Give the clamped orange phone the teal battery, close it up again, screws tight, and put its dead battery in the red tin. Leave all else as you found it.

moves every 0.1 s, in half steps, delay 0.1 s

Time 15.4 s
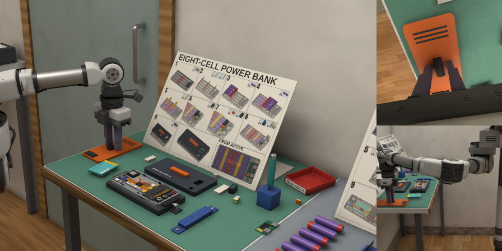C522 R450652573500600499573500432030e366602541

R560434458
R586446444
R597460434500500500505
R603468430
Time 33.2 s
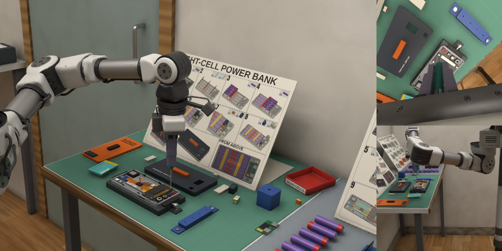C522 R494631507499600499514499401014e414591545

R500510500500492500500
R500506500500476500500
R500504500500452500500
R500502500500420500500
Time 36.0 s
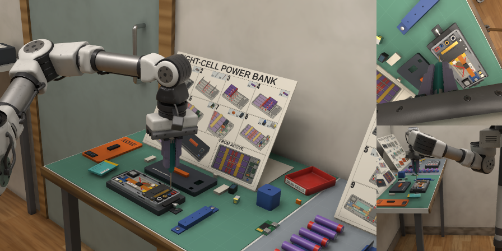C522 R494633507499600499412499453014e411580542

R500494498500494500500
R500492500498556500500
R500490500498600500500
R500494500500620500500
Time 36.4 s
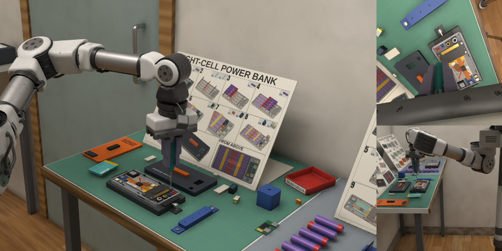C522 R494632507500600499409499459014e411578542

R500498500502624500500
R500500500500624500500
R500498502500624500500
R500500502500624500500e506520504
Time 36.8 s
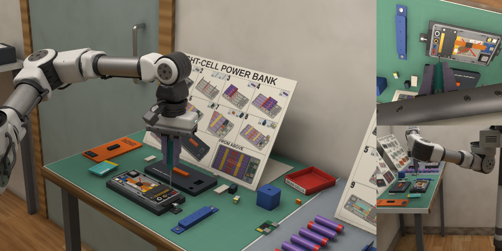C522 R494631507499600499410500543014e413586544

R500500500500626500500e500502500
R500498498500626500500
R500498500500624498500e498498500
R502500500500624498500e498498500
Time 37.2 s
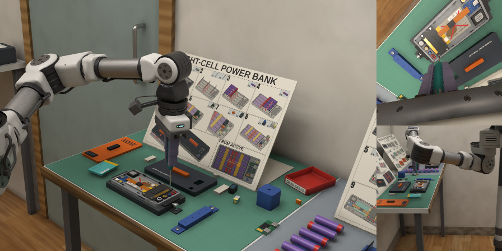C522 R494631507499600499475501597014e414589545

R500500500500624500500e494486498
R500500500500624500500
R500498500500624500500e500494498
R500500500500626500500e502502500
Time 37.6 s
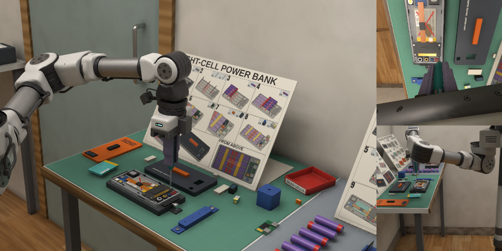C522 R494631507500600499558501582014e414589545

R500498500500626500500e500494498
R500500500500624500500e502502500
R500500500500624500500e504504500
R500498500500624500500e500500500
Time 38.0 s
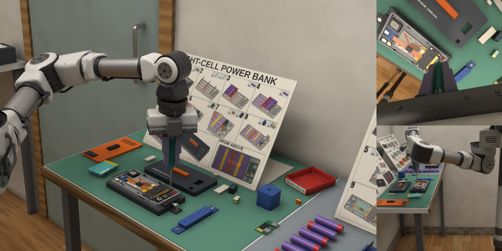C522 R494631507499600499600501508014e414588545

R500498500500626500500e500498500
R500498500502626500500e498490498
R500500500500618500500
R500500500500576500500
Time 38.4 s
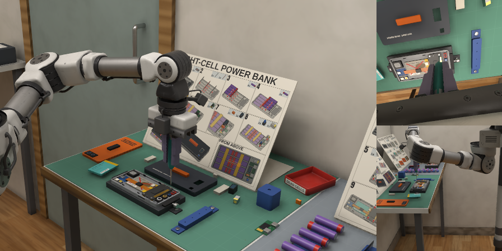C522 R494630507499600500570500429014e414588545

hold
hold
R498500500500500500500
hold
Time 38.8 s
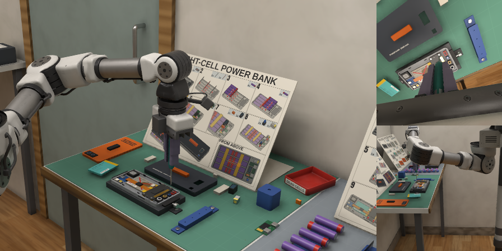C522 R494630507499600499552500415014e414590545

R500500500
R500504500500504500500
R500510500500512500500
R500512500500514500500
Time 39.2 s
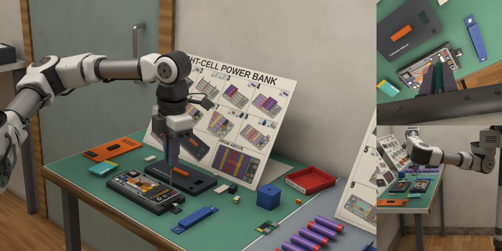C522 R494631507499600499550500414014e414591545

R500510500
R500508500500490500500
R500504500500464500500
R500502500500434500500
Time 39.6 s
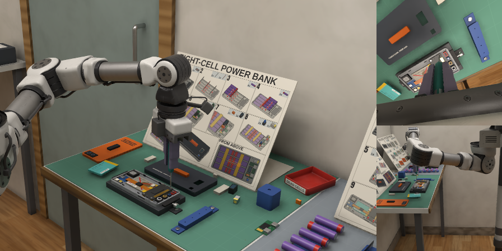C522 R494633507500600499551500414014e414592546

R500502500500404500500e488462492
R500502500500384500500
R500502500500376500500
R500502500500374502500
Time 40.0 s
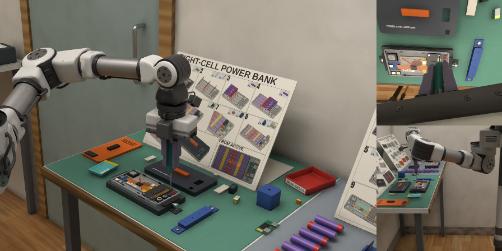C522 R494633507500600499594500465014e412585544

R500502500500376502500e496480494
R500502500500376500500e498490496
R500502500500376500500e500506502
R500502500500374500500e498496498
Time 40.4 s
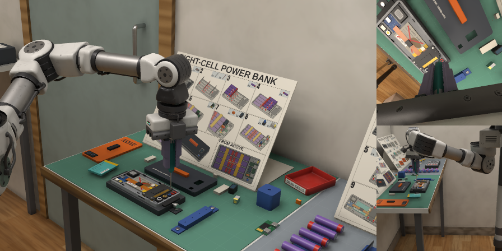C522 R494633507500600500587500550014e411580542

R500502500500376500500e502506502
R500502500500376500500e500502502
R500502500500376500500e502510504
R500502500498374500500e500500500
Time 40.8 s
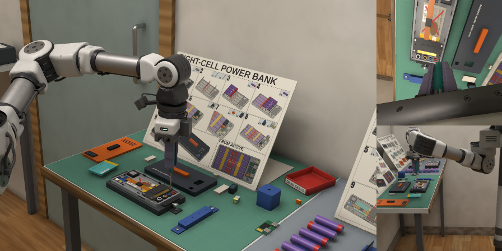C522 R495633507500600500518500598014e411580543

R500502500498374500500e500506502
R500502500500376500500e500498500
R500502500500376502500e502504502
R500502500500376502500e500496498
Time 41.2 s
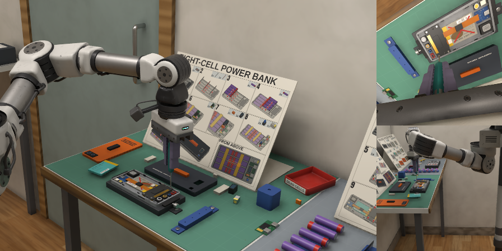C522 R494633507500600500436500577014e411581543

R500502500500374500500e500506502
R498502498500376500500e498498500
R500502498500376500500e500504502
R500500498498406500500
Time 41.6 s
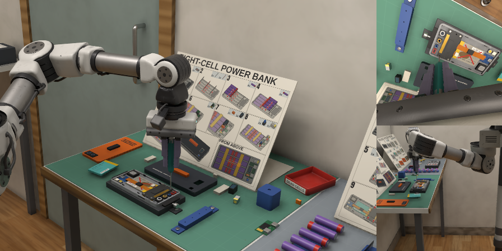C522 R494633507500600500400500501014e411581543

R500496500498462502500
R500492500498526500500
R500490500500582500500
R500494500500612500500
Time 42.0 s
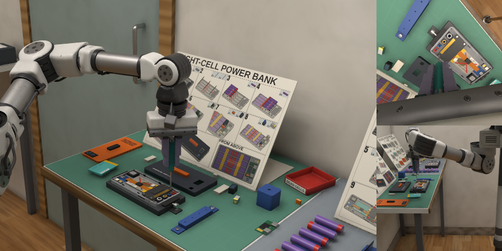C522 R494632507500600499401500486014e411581543

R500498500500624500500
R500498500500624500500
R500498500502624500500e506520506
R500498500502624500500e502500500
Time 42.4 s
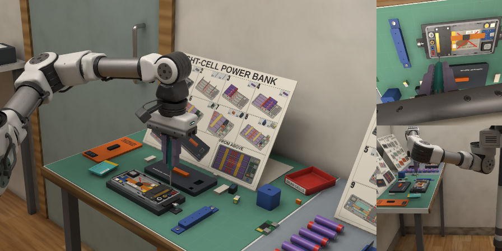C522 R494631507499600499425500566014e413588545

R500500500500624500500
R500500500500624500500e498498500
R502500500498624500500
R500498500500626500500e496490498
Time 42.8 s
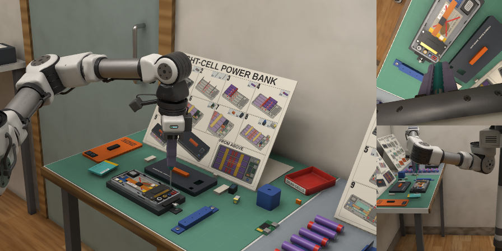C522 R494631507499600500502500600014e414590545

R500500500500626500500e498500500
R500500500500624500500e494486498
R500498498500624500500e500500500
R500498500500624500500e500498500
